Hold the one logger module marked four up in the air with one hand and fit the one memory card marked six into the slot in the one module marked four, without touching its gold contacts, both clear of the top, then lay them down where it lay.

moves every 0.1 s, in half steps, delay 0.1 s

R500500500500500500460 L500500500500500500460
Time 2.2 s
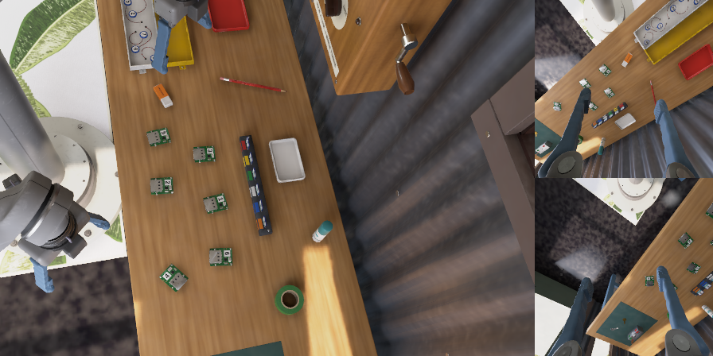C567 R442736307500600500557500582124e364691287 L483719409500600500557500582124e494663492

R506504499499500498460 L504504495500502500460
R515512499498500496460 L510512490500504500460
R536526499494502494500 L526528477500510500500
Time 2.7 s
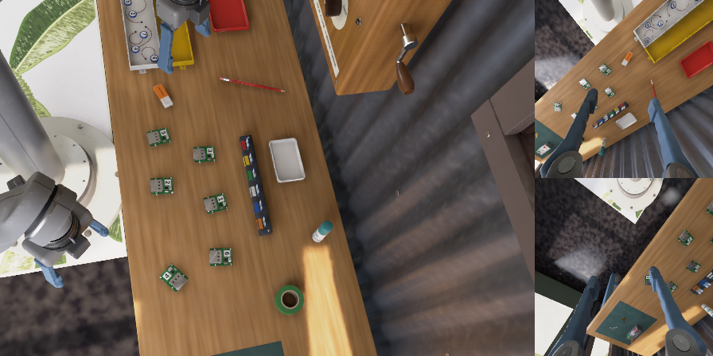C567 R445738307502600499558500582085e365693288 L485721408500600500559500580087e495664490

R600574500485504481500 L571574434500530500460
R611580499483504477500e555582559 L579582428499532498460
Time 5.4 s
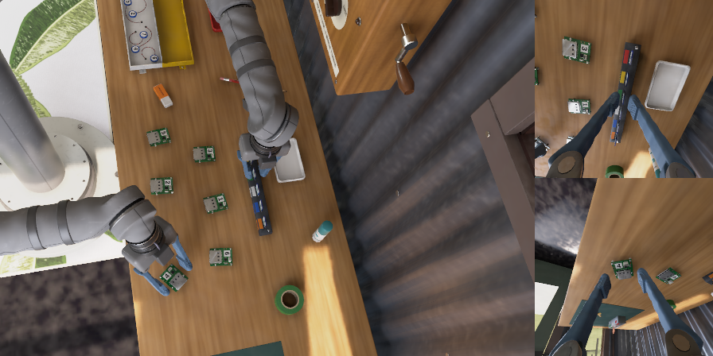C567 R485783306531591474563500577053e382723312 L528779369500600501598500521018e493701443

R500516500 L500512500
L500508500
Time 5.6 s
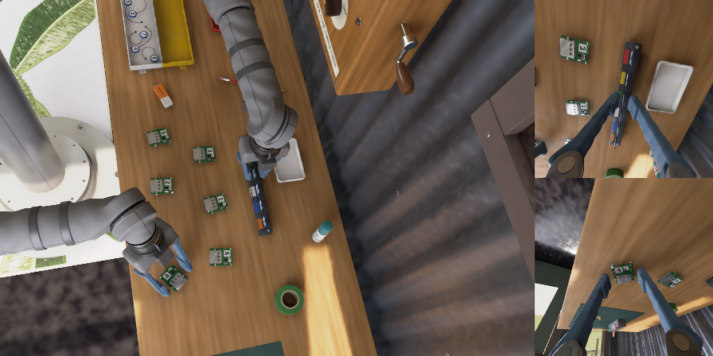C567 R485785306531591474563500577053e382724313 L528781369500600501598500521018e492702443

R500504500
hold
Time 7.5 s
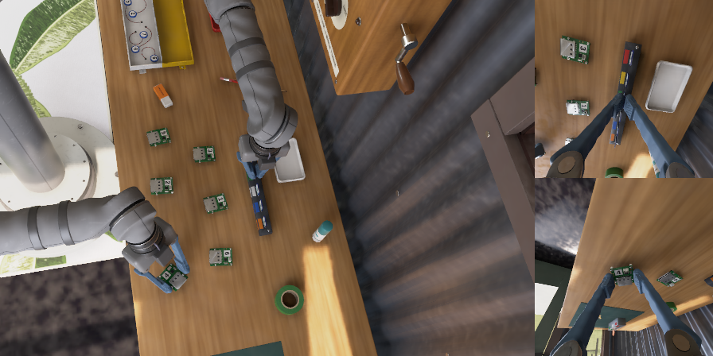C567 R485783306532591474563500578038e382724313 L528779369500600500598500521001e493701443

R488452516494488489500 L477444487498502508500
R480462522492480481500 L454442473495502516500
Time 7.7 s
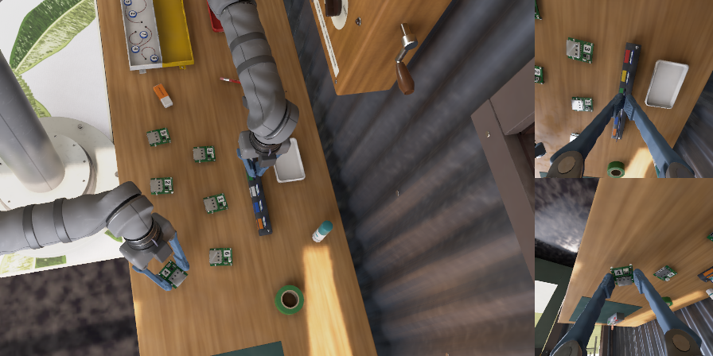C567 R485778307534590474562500579038e381723311 L527775368499600499598501520001e493700444

R476472531489472476500e427516462 L429444461491504525500
R472478536487468471500e416520461 L405448447487506534500
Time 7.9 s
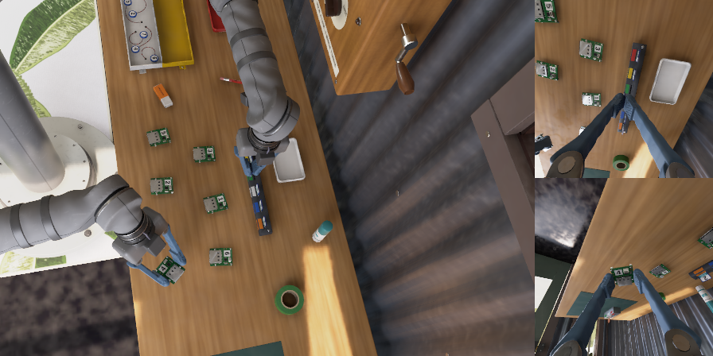C567 R483775309540588474557499582038e377724309 L523770366494600498598506520001e494697444

R470480541486466469500 L389448437485506540500
R468480542486464469500 L382450432484506543500
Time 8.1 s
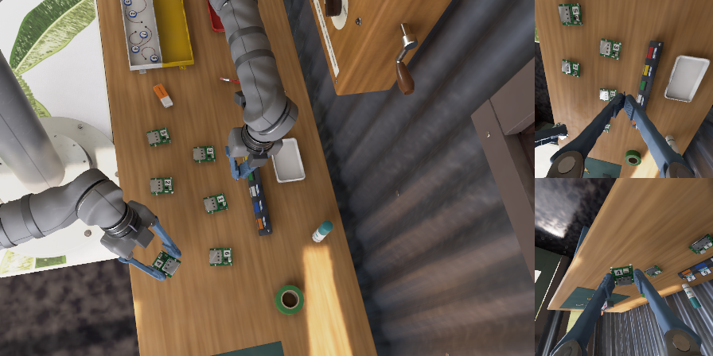C567 R481773312550583474548498588038e370725306 L514765361485599494597516518001e494696443

R466480543486464469500 L376450430485508544500
R466480543486464469500 L379450431483508545500
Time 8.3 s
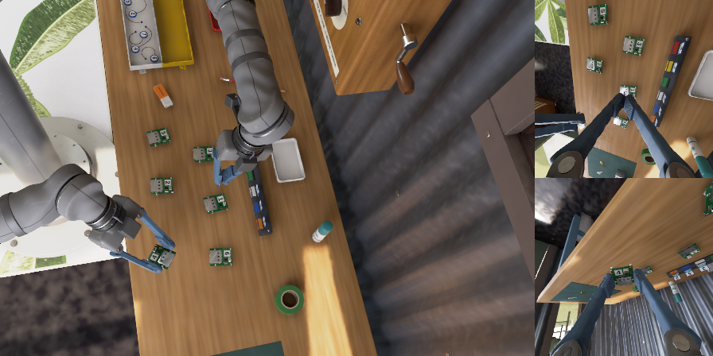C567 R478772316560577477539498592038e363727303 L504761355473596490595529515001e494696441

R466480543485464467500 L379450431483508545500
R466478543485464467500 L386454436484506543500
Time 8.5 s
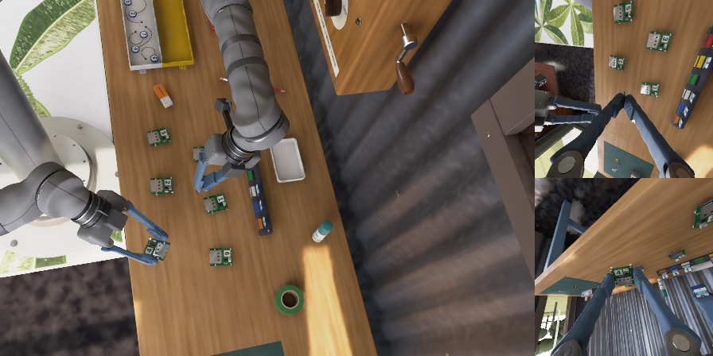C567 R475770320569570480529499596038e355729301 L494757350460591487590541511001e493697438

R466480546485464467500 L397462444485506540500
R466480546486464469500 L417478456487506534500
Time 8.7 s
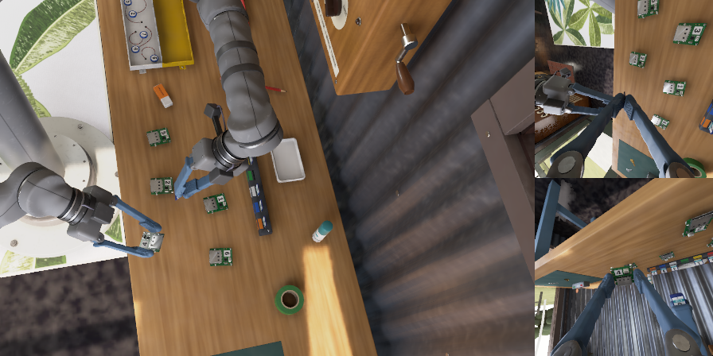C567 R472768323577562484519502598038e348730300 L484753344449585484585552507001e491698435

R466480546486464469500 L436494469488504529500
R465480541487464468500 L455506479490504524500
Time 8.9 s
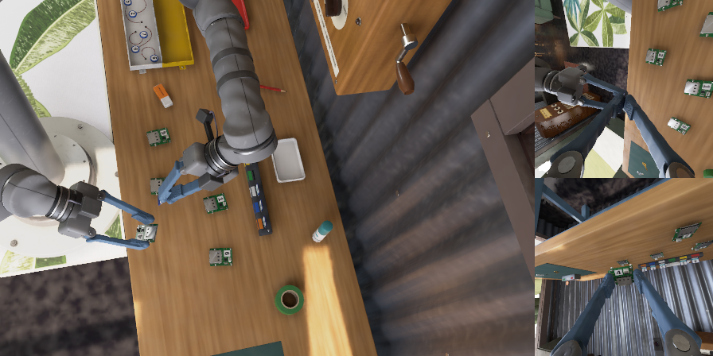C567 R470766327583554490509505599038e341730299 L477751341441578482579561504001e490700432

R467480540487466468500 L469512489492502518500
R470484537488470473500 L483512493495502512500
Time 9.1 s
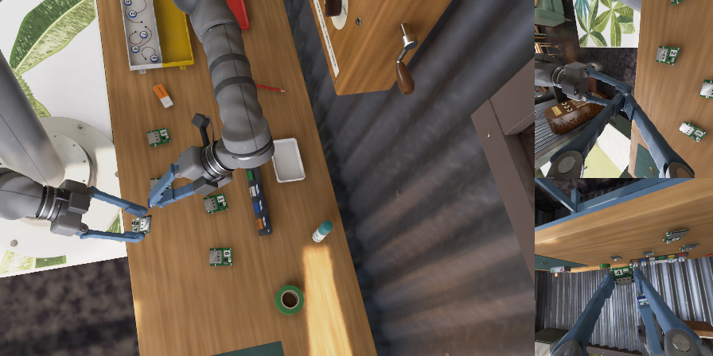C567 R467765331589546497499508600038e335730298 L473752339435574480575566501001e488702431

R478486530490476478500 L491508496
R485490519492484486500 L496506497499500503500
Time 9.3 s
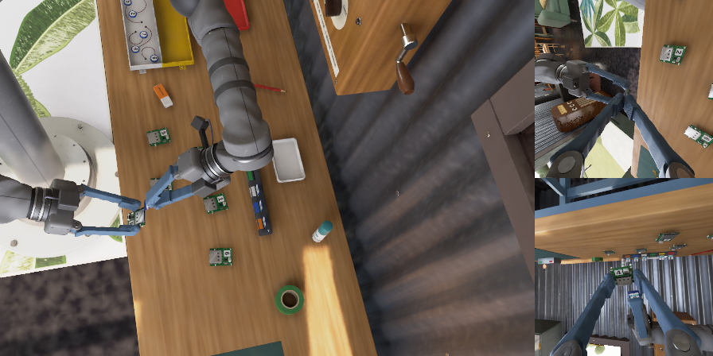C567 R464763334592539503491513599038e329730298 L472753339433571479573569500001e488704431

R491496509496490493500
hold
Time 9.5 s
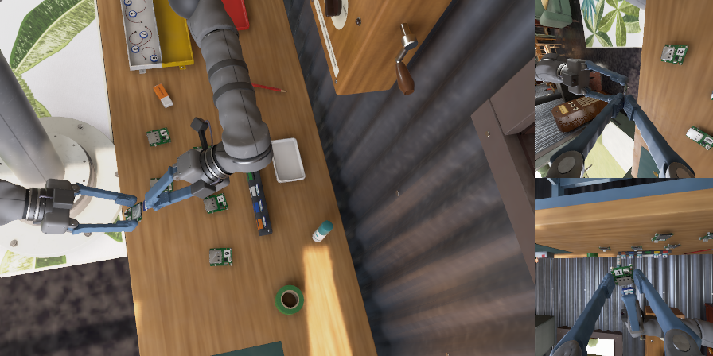C567 R463762335593535507487515598038e326730298 L471753338432571479572569500001e487705430

L500500500
R500500500
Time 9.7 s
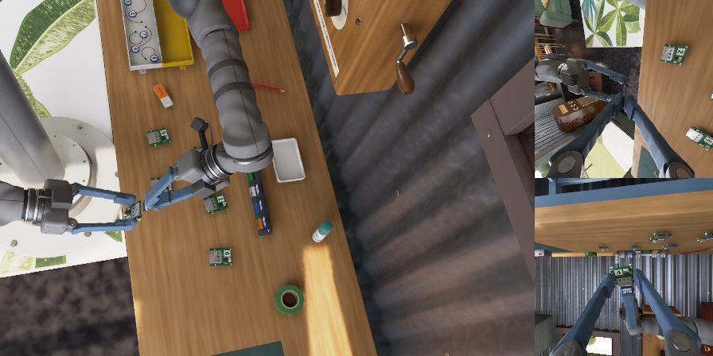C567 R463762336593535508486515598038e326730298 L472753338432571479572569500001e487705430

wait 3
L497502499
L495504498
L492506498
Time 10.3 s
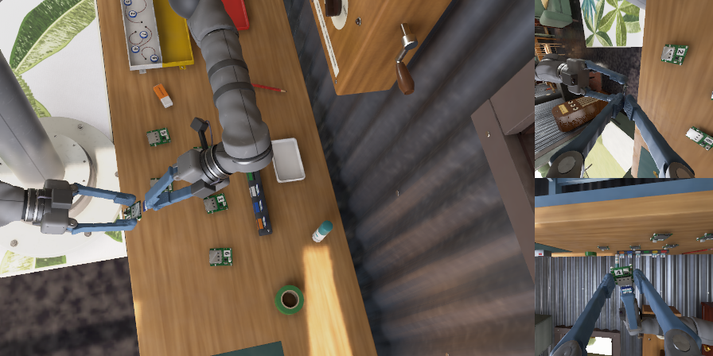C567 R463762336593535508486515598038e326730298 L471753338432571479572569500001e487705431

L492508498
L490510499
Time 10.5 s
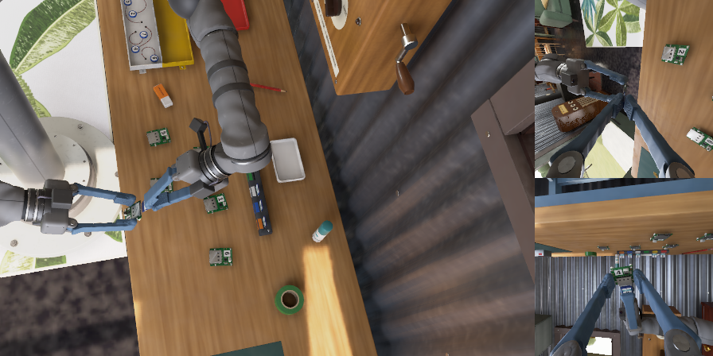C567 R463762336593535508486515598038e326730298 L471754338432571479572569500001e487705430

L490510499
L489510497499502503500
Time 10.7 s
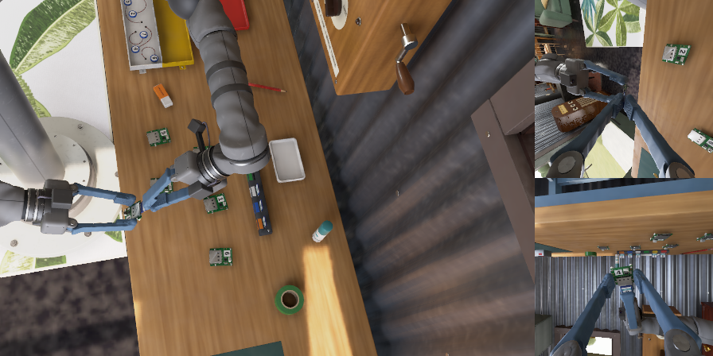C567 R463762336593535508486515598038e326730298 L470755338432571479572569500001e487706430

L491510496
L491510496
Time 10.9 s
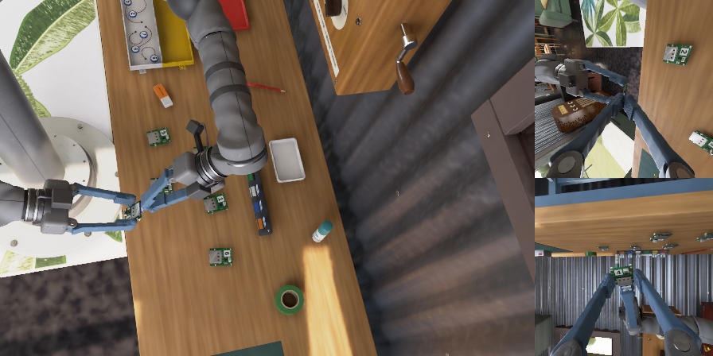C567 R463762336593535508486515598038e326730298 L469755338432571479572569499001e486706430

L490510499
L490510499
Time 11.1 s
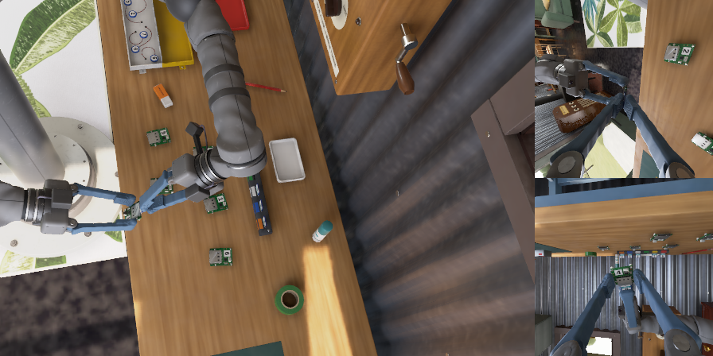C567 R463762336593535508486515598038e325730298 L469756337431570480572570499001e486707430

L489512497
L489512497
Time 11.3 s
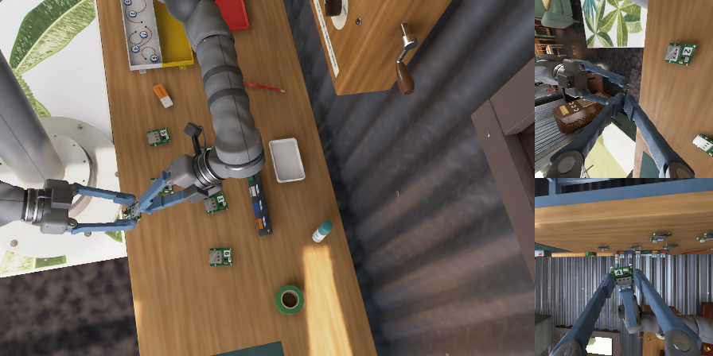C567 R463762336593535508486515598038e325730298 L468757337431570479572570499001e486708430

L489510497
L489510497
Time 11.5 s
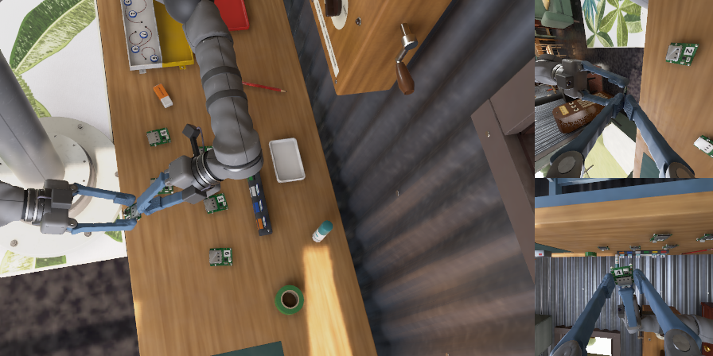C567 R463763336593535508486515598038e325730298 L467758337431570479571570499001e485708430

L489510497
L492508498
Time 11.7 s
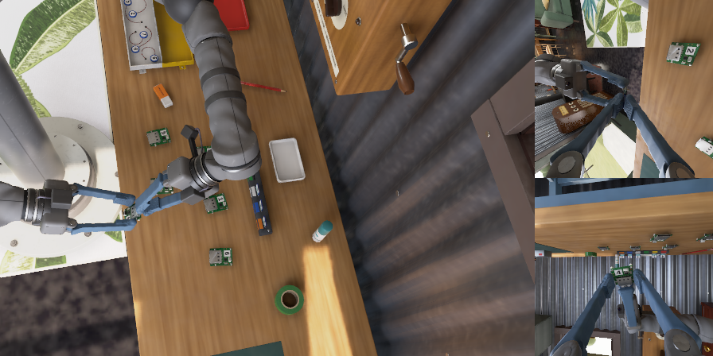C567 R463763336593535508486515598038e325730298 L466758337431570479572570499001e485709430

L493506499
R501498502501500497500
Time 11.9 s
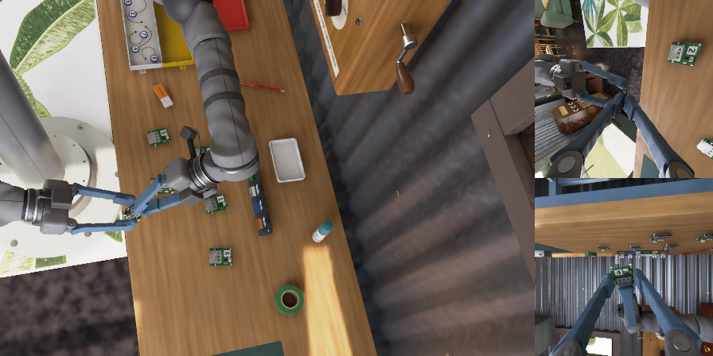C567 R463763336593535508486515598038e325730298 L466759336431570479572570499001e485709429

hold
hold
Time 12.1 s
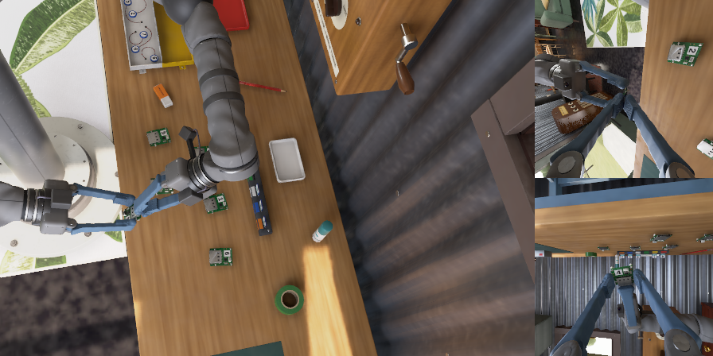C567 R462763336593535508486515598038e325730298 L466759337432570479572570499001e485709430

hold
L500500500
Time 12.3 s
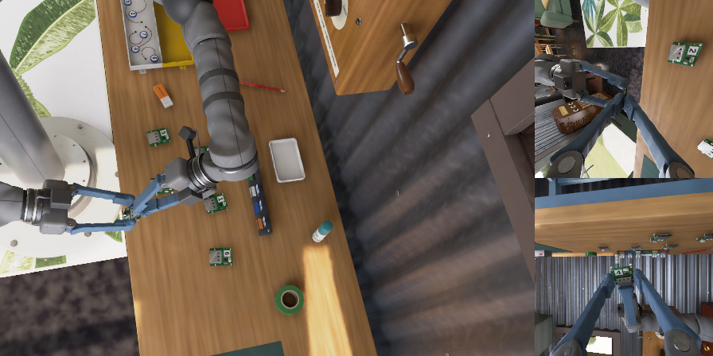C567 R462763336594535508486515598038e325730299 L465759337432570479572570499001e485709430

L503498501500500500510
L503498501500500500508
R503498501
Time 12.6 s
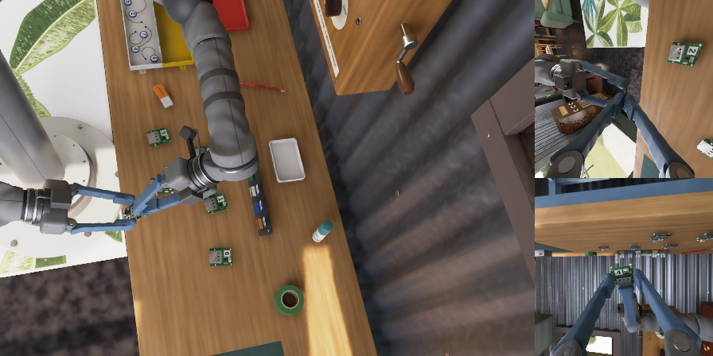C567 R463762336594534508486515598038e325730299 L466759337431570479572570499001e485709430

hold
hold
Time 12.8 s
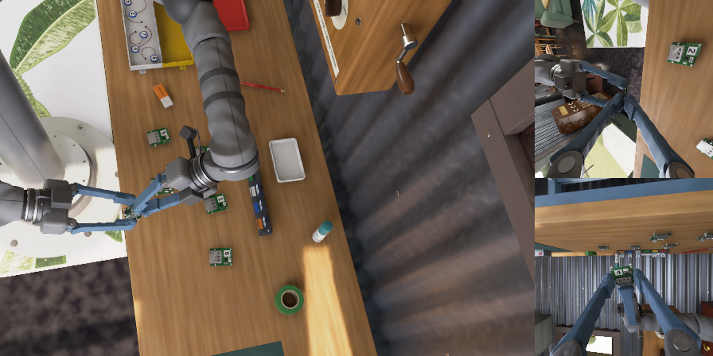C567 R463762336594534508486515598038e325730299 L466759337432570479572570499012e485709430

hold
L500498500500500500516
L505494502
L511488503
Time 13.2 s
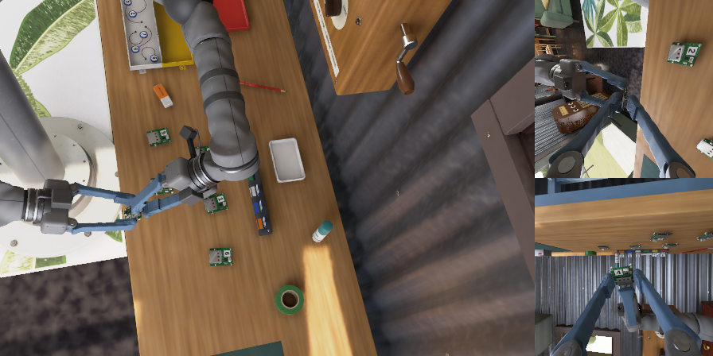C567 R463762336594534508486515598038e325730299 L466759337431570479572570499014e485709430

R503502496502502504500 L524476507
R506506490502506508500 L537464514
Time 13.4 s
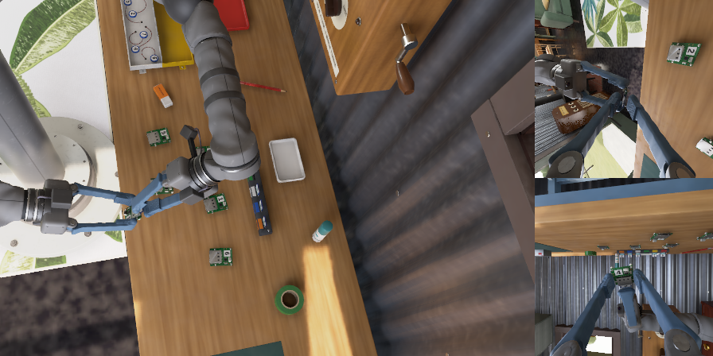C567 R463762336594534508486515598038e325730298 L467758337431570479572570499023e486708430

R515510481505514513500e528494494 L553454522
R522514474508522519500e541496496 L563448532
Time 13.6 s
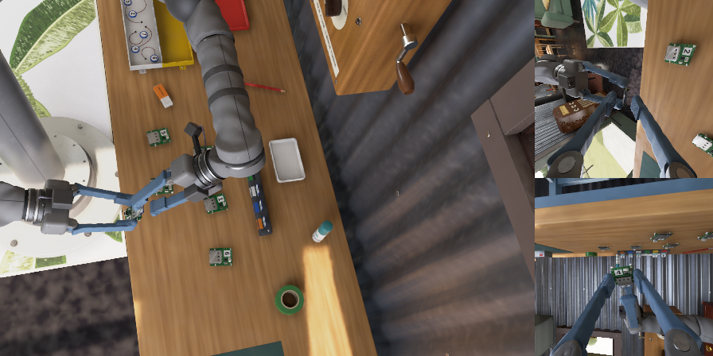C567 R463763335593536507487514598038e326730298 L469756338432570479572570499030e486707430

R529518466511528524500 L567448536
R532522458513532529500 L566452537
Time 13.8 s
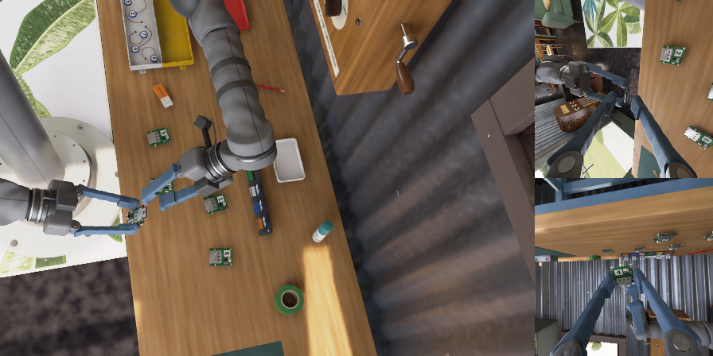C567 R465764333592540503492512599038e329730298 L474751340432570479572570499030e488704431

R535524456514534531500 L550464530
R537524455515536533500 L534474520
